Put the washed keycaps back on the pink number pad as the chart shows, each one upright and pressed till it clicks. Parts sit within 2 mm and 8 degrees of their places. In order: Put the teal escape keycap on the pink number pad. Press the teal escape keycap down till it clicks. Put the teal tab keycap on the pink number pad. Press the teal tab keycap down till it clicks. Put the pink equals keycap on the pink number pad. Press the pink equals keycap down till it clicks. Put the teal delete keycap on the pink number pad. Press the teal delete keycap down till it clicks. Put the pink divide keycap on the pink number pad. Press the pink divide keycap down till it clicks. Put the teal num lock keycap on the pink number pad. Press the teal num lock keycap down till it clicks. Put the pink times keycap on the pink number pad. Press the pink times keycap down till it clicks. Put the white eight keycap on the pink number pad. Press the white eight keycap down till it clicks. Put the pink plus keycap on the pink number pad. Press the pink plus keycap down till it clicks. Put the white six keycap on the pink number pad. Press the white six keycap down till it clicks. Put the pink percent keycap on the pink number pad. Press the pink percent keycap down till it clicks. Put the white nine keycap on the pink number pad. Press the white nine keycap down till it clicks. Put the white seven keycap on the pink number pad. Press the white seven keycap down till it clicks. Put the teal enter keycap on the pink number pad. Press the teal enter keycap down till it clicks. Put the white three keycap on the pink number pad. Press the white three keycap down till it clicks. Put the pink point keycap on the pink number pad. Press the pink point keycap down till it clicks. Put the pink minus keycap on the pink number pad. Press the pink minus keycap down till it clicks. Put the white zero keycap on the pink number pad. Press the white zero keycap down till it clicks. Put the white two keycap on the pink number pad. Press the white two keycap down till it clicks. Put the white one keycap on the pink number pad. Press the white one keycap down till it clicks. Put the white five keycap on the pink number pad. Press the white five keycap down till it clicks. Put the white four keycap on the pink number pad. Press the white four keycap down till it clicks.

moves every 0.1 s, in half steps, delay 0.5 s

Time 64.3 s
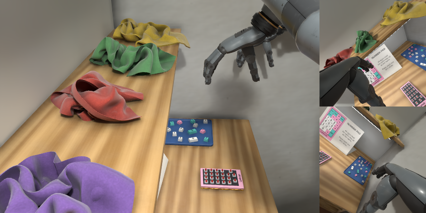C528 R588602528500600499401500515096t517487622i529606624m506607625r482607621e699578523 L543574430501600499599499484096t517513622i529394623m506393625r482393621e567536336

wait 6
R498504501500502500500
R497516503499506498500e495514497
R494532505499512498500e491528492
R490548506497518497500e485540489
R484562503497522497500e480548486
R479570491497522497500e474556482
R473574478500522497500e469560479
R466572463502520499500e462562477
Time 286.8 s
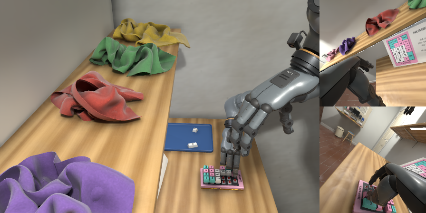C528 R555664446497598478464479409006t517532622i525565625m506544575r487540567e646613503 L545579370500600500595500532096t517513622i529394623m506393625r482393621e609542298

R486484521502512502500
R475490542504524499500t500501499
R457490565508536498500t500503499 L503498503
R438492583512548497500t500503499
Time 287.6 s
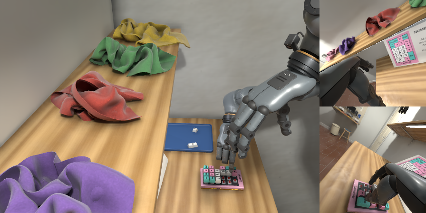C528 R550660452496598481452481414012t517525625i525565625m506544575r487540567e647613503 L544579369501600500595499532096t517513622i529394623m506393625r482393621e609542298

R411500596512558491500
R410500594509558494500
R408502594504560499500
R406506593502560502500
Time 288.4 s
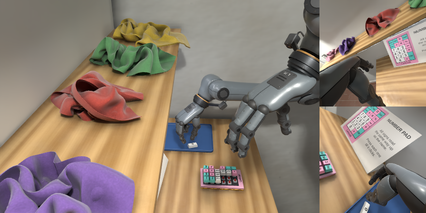C528 R515660493500600499403500477010t517528624i525565625m506544575r487540567e624619498 L544579370501600500595499532096t517513622i529394623m506393625r482393621e609542298

R428514555502542502500
R452514535502530502500
R472510521504518501500
R488504509504508501500
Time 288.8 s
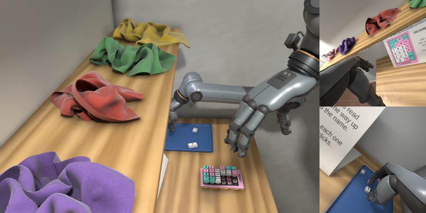C528 R495662513500600499402501521010t517528624i525565625m506544575r487540567e603618492 L544579370501600500595500532096t517513622i529394623m506393625r482393621e609542298

hold
hold
R500508498500502500500
R497516497
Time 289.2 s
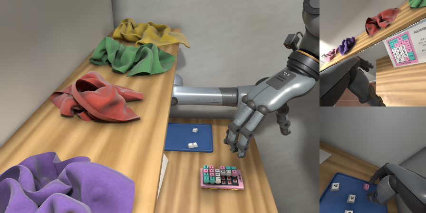C528 R481666523500600499412501548010t517528624i525565625m506544575r487540567e588613487 L544579370501600500595499532096t517513622i529394623m506393625r482393621e609542298

R497518497
R500516498
R511510495
R521506493
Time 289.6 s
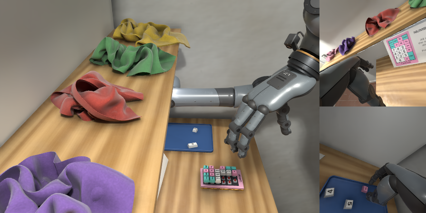C528 R480666524500600500413500549010t517528624i525565625m506544575r487540567e588613487 L544579370501600500595499532096t517513622i529394623m506393625r482393621e609542298

R516504497
R504504499
R495506503
R490506502
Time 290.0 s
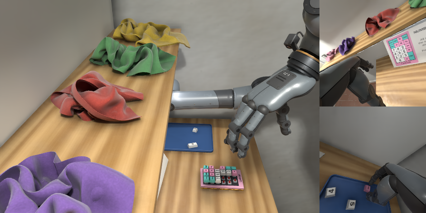C528 R481670523500600500413500549010t517528624i525565625m506544575r487540567e588613486 L544579370501600500595499532096t517513622i529394623m506393625r482393621e609542298

R492502502
hold
hold
hold
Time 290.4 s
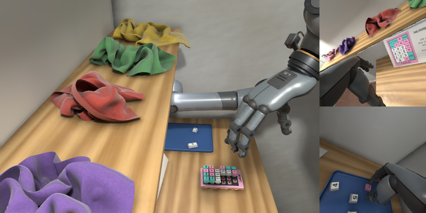C528 R482671523500600500413500549010t517528624i525565625m506544575r487540567e589614486 L544579370501600500595499532096t517513622i529394623m506393625r482393621e609542298

Rt500504500i499496500
Rt500506500i499494500
Rt500506500i499494500
Rt500506500i499493500
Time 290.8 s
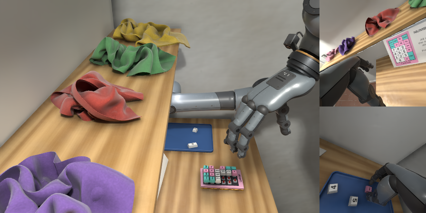C528 R481671523500600500413500549010t517528624i525565625m506544575r487540567e588614486 L544579370501600500595499532096t517513622i529394623m506393625r482393621e609542298

Rt501502499i500497499
Rt501502499i500497498m500500499r500500499
Rm500500498r500500498
hold
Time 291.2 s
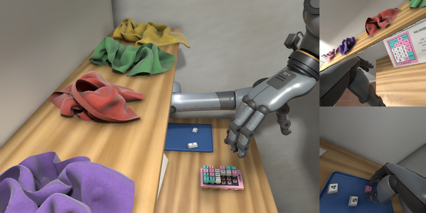C528 R481671523500600500413500549004t517532624i525560625m506544575r487540567e588614486 L544579370501600500595499532096t517513622i529394623m506393625r482393621e609542298

hold
hold
R500498500
R500488500
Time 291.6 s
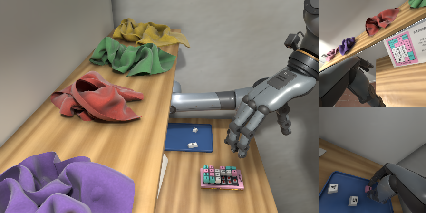C528 R481671523500600500413500549002t517532624i525559625m506544574r487540566e588614486 L544579370501600500595499532096t517513622i529394623m506393625r482393621e609542298

R502476500
R509474496500494500500
R520480487500482500500
R542480468500466500500
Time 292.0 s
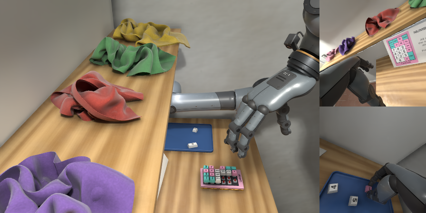C528 R481671523500600500413500549002t517532624i525559625m506544573r487540565e588614486 L544579370501600500595499532096t517513622i529394623m506393625r482393621e609542298

R564476449500452500500
R589476429500438500500
R604480414498426500500
R609488402498420500500
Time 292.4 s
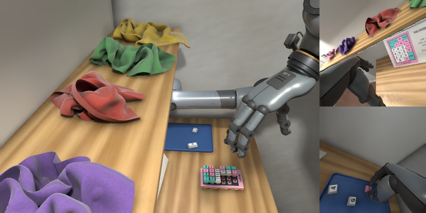C528 R483667522500600500411500546002t517532624i525559625m506544573r487540565e592615488 L544579370501600500595499532096t517513622i529394623m506393625r482393621e609542298

R608492396497418503500
R605496391491418506500
R600498388488420509500
R593500383485420507500
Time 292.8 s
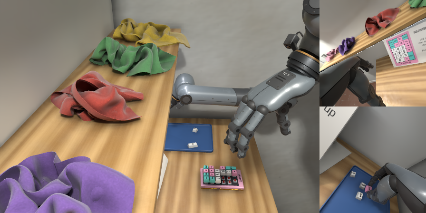C528 R498662510499600501400499509002t517532624i525559625m506544573r487540565e613620495 L544579370501600500595499532096t517513622i529394623m506393625r482393621e609542298

R585502383483420506500e527486512
R571506394482428504500
R554508410486442503500
R537508436492458500500
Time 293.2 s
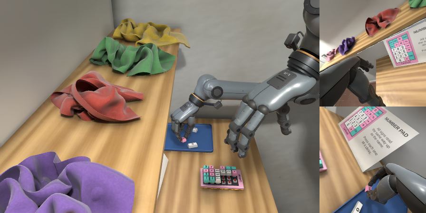C528 R521660487495600497413494451002t517532624i525559625m506544573r487540565e633616502 L544579370501600500595499532096t517513622i529394623m506393625r482393621e609542298

R522508460496474499500
R508504482498488498500
hold
R500500500
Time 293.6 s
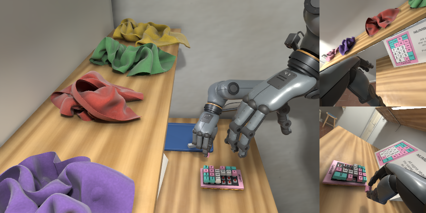C528 R538661463495599484451483415002t517532624i525559625m506544573r487540565e637614504 L544579370501600500595499532096t517513622i529394623m506393625r482393621e609542298

hold
R500502500
R500508500500502500500
R500514500500504500500
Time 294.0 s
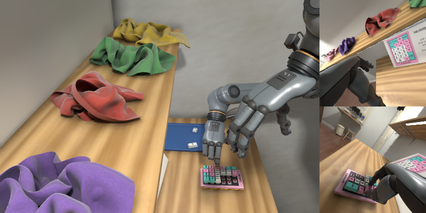C528 R542662455498598481465481408002t517532624i525559625m506544573r487540565e635614504 L544579370501600500595499532096t517513622i529394623m506393625r482393621e609542298

R500516502
R500514500
R500508500
hold
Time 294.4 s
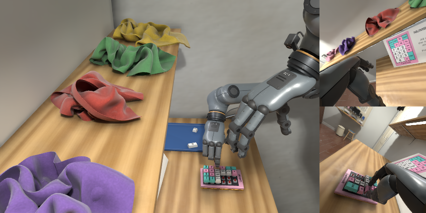C528 R542663456498598481465481408002t517532624i525559625m506544573r487540565e635614504 L544579370501600500595499532096t517513622i529394623m506393625r482393621e609542298

hold
Rt500501500i500499500
Rt500499500
Rt500498500i500501500
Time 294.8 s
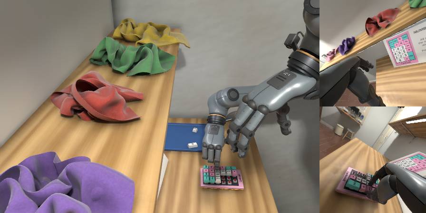C528 R542665456498598480464481409002t517532624i525559625m506544573r487540565e635615503 L544579370501600500595499532096t517513622i529394623m506393625r482393621e609542298

Rt500497500i500502500
Rt500497500i500502500
Rt500496500i500503500
Ri500504500
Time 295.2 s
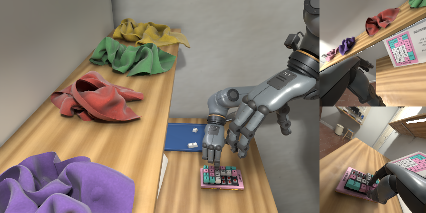C528 R542665456498598481464481409002t517533624i525559625m506544573r487540565e635615503 L544579370501600500595499532096t517513622i529394623m506393625r482393621e609542298

hold
Rt500499500i500503500
hold
hold
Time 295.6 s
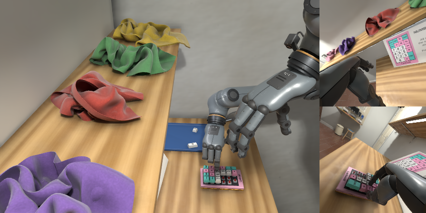C528 R542666456498598481464481409007t517529624i525562625m506544573r487540565e635615503 L544579370501600500595499532096t517513622i529394623m506393625r482393621e609542298

R500498500
R500492498
R500480498498500500500
R498478490i500499500
R497486476496500501500m500500501r500500501
R496500474496500501500m500500502
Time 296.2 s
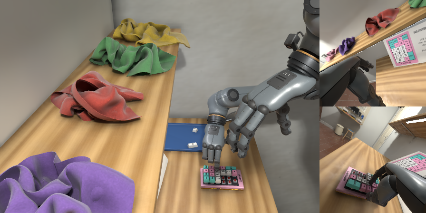C528 R542665456498598481464481409011t517527624i525565625m506544573r487540565e635615503 L544579370501600500595499532096t517513622i529394623m506393625r482393621e609542298

R497512486t500501500r500500502
R499522496r500500501
R500530500
R500534500
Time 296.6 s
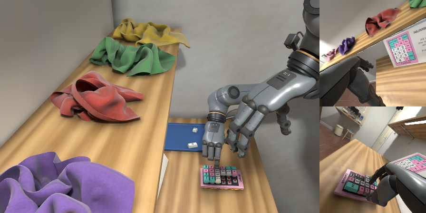C528 R541662454497598479464480409011t517527624i525565625m506544573r487540565e635615503 L544579370501600500595499532096t517513622i529394623m506393625r482393621e609542298

R500532498
Rt499497501
R499530494 L489504498
Rt498495502
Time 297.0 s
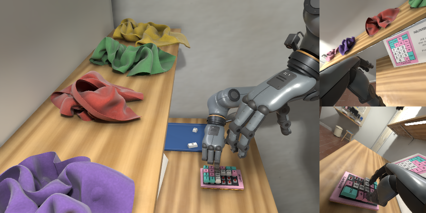C528 R541664452497598478463479409009t517529623i525565625m506544575r487540566e634616502 L545579370501600500595500532096t517513622i529394623m506393625r482393621e609542298

R501516494t498495502
R499492494t498494502
R495478503498498500500
R490474521502494502500
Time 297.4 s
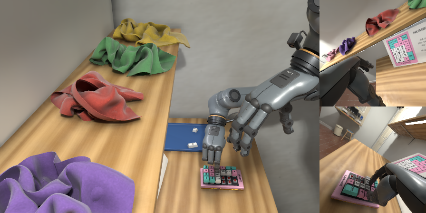C528 R541664452497598479463480409007t518531622i525565625m506544575r487540566e634616502 L545579370500600500595500532096t517513622i529394623m506393625r482393621e609542298

R484480549512490499500t500501500
R473488584522484499500 L503498503
R458496616526476498500t501502499
R446504637524470499500
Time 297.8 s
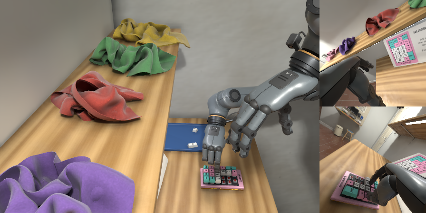C528 R540662452498598479464480409012t516526624i525565625m506544575r487540566e633615503 L544580369501600500595499532096t517513622i529394623m506393625r482393621e609542298

R445512639516470500500 L498502500
R453520623508474500500
R469524591502480500500
R481522551500486500500 L503500497
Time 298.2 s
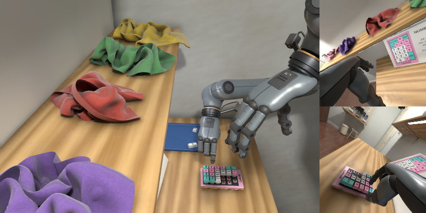C528 R536659465499600490473490404011t516527624i525565625m506544575r487540566e624609509 L544579369501600500595500532096t517513622i529394623m506393625r482393621e609542298

R491516523502492500500 L502500498
R497508507
R500502502
hold
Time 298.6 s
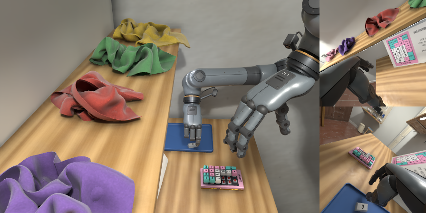C528 R525663493500600500493500400010t517527623i525565625m506544575r487540566e609603511 L544579370501600500595499532096t517513622i529394623m506393625r482393621e609542298

hold
R505510495
R508520490
R507526492
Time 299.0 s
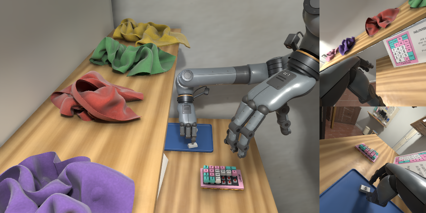C528 R523665498500600500498500400010t517527623i525565625m506544575r487540566e605603511 L544579370501600500595499532096t517513622i529394623m506393625r482393621e609542298

R502526498
R500516500
R500506500
hold
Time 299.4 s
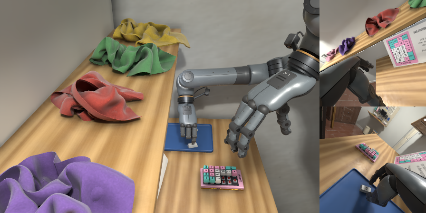C528 R525668497500600500498500400010t517527623i525565625m506544575r487540566e606603510 L544579370501600500595499532096t517513622i529394623m506393625r482393621e609542298

hold
Rt500502500i500497500
Rt500504500i500495500
hold
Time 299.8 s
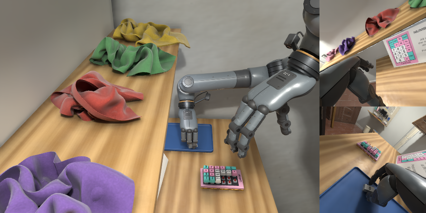C528 R524671497500600500498500400010t517527623i525565625m506544575r487540566e606605509 L544579370501600500595499532096t517513622i529394623m506393625r482393621e609542298

Rt500504500i500495500
Rt500503500i500495500
Rt500499500i500499500
Rt500501500i500498499m500500499r500500499
Ri500499499m500500498
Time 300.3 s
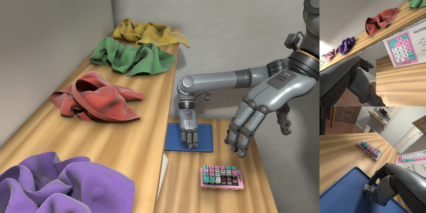C528 R525671497500600500498500400005t517531623i525560625m506544575r487540566e606605509 L544579370501600500595499532096t517513622i529394623m506393625r482393621e609542298

Rt501504499i500497499r500500498
hold
R500498500m500500499
R500488500t500502500
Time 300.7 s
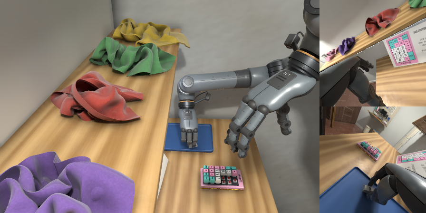C528 R525671497500600500498500400004t517531624i525559625m506544574r487540566e606605509 L544579370501600500595499532096t517513622i529394623m506393625r482393621e609542298

R500476498
R503476495500508502500
R508482488500518502500
R516482472500536500500
R527478455500554500500
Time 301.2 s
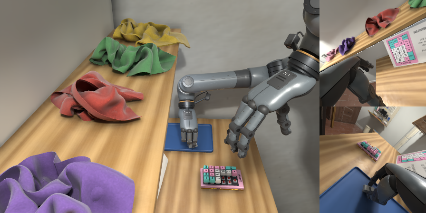C528 R524670497500600500498500400003t517532623i525559625m506544572r487540564e606604510 L544579370501600500595499532096t517513622i529394623m506393625r482393621e609542298

R541480434500570500500e611528494
R550482419500582502500e624534477
R552486413498588502500e623538456
R552490409498588502500e612544430
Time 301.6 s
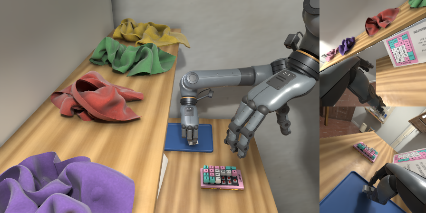C528 R526666494500600501484501401003t516531624i525558625m506544572r487540564e613605511 L544580370501600500595499532096t517513622i529394623m506393625r482393621e609542298

R550494409498584502500e595540420
R548496412498582502500e581538404
R548500413500580500500e569542378
R548502413500580500500e554530384
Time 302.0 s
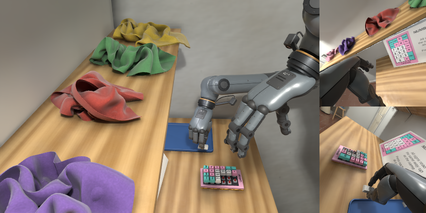C528 R537662476500600501426501432003t516531624i525558625m506544572r487540564e638611507 L544579370501600500595499532096t517513622i529394623m506393625r482393621e609542298

R543504419500574500500e534514423
R539506428500566500500e511508459
R529510446500550500500e494508483
R517510466500532500500e487508499
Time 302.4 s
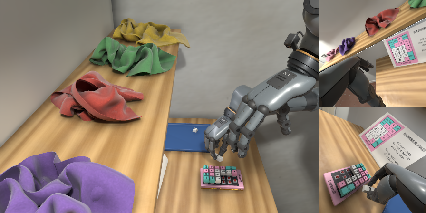C528 R548661458500600500401500487003t516531624i525558625m506544572r487540564e656620486 L544579370501600500595499532096t517513622i529394623m506393625r482393621e609542298

R508506482500516500500e487504505
R505502493e493502504
Re496502501
R500500500500500498500
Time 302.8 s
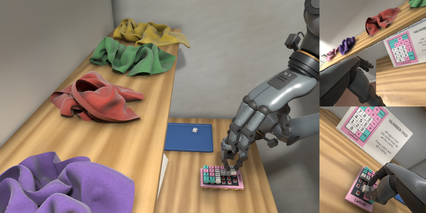C528 R555662444499600500405499530003t516531624i525558625m506544572r487540564e661622475 L544580369501600500595499532096t517513622i529394623m506393625r482393621e609542298

R500500500
hold
R500506500500504500500e498498500
R500512500500512500500e494500501
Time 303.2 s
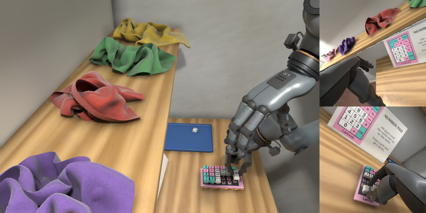C528 R556663443499600500406499535003t516531624i525558625m506544572r487540564e659623475 L544580370501600500595499532096t517513622i529394623m506393625r482393621e609542298

R500516500500512500500e491502506
R500516500e491502514
R500512502e493500514
Re497498507
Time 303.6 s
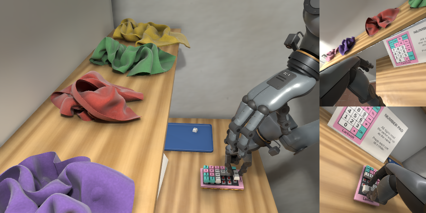C528 R556663443500600500407500537003t516531624i525558625m506544572r487540564e659623475 L544579370501600500595499532096t517513622i529394623m506393625r482393621e609542298

R500500500
hold
Rt501503499
Rt501501500i500499500
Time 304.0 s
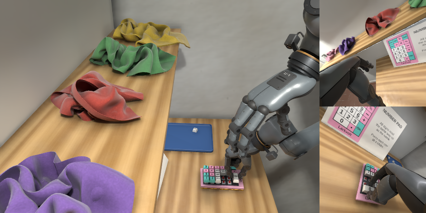C528 R556666443500600500409500541003t516531624i525558625m506544572r487540564e657624477 L544580370501600500595499532096t517513622i529394623m506393625r482393621e609542298

Rt500499500i500501500
hold
Rt500498500i500502500
Rt500497500i500502500
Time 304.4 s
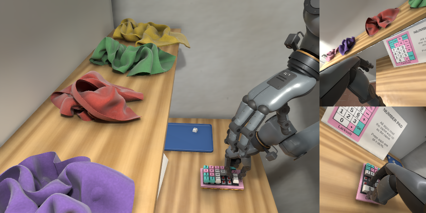C528 R556666443500600500409500541003t517531624i525558625m506544572r487540564e657623477 L544579370501600500595499532096t517513622i529394623m506393625r482393621e609542298

Rt500496500i500504500
Rt500498500i500504500m500500501r500500501
Rm500500502r500500502
Rt500501500m500500502
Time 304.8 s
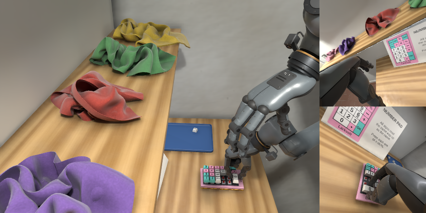C528 R556666443500600500409500541005t517530624i525560625m506544572r487540564e657623477 L544579370501600500595499532096t517513622i529394623m506393625r482393621e609542298

hold
Rm500500501
R500498500
R500490500502500508500
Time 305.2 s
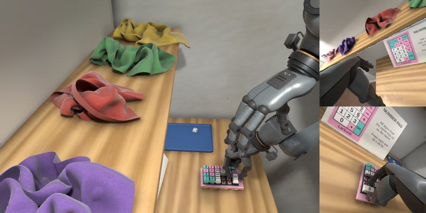C528 R556666443500600500409500541010t516527624i525564625m506544574r487540566e657623477 L544579370501600500595499532096t517513622i529394623m506393625r482393621e609542298

R500478500503500516500
R497478503506500525500
R487486505505500532500
R484498503504500526500
R492510502
R498524500
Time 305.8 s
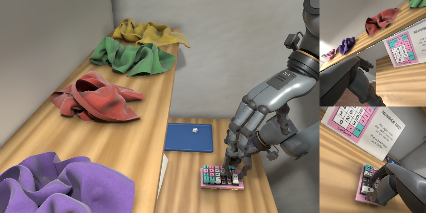C528 R556664443495600501409495541010t517528624i525564625m506544575r487540566e658622478 L544580370501600500595499532096t517513622i529394623m506393625r482393621e609542298

R500532500
R500532500500500500500
R498530502t501499500
R495528505t501496501
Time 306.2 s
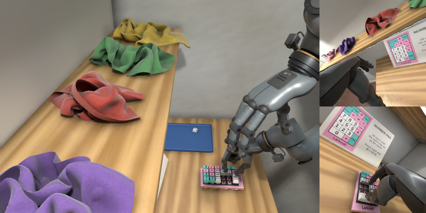C528 R553663444478597504411478541010t517528624i525564625m506544575r487540566e661620480 L544579370501600500595499532096t517513622i529394623m506393625r482393621e609542298

hold
Rt502494502
R495512505t502494502
R495490505e497500505
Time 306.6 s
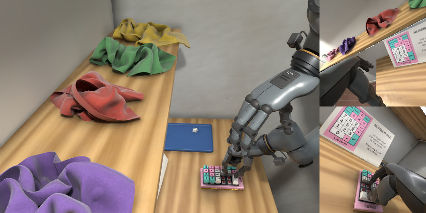C528 R554665443477597503411478540006t516532622i525564625m506544575r487540566e661620480 L545579369500600500595500532096t517513622i529394623m506393625r482393621e609542298

R494478510502502500500t501493502e495500507
R494478520502504498500
R491484543499506494500t499500500
R485488569498506490500t499503500
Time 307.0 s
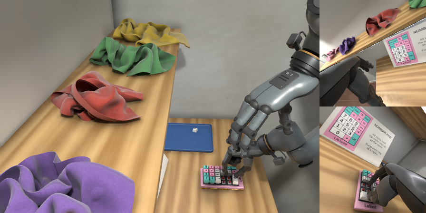C528 R553665443478597503411478540007t517531623i525564625m506544575r487540566e662620480 L545579369500600500595500532096t517513622i529394623m506393625r482393621e609542298

R475492600497510486500t499503499
R467496622496512482500e475496536
R466498632495514479500e464494543
R466498634495514479500e458494542
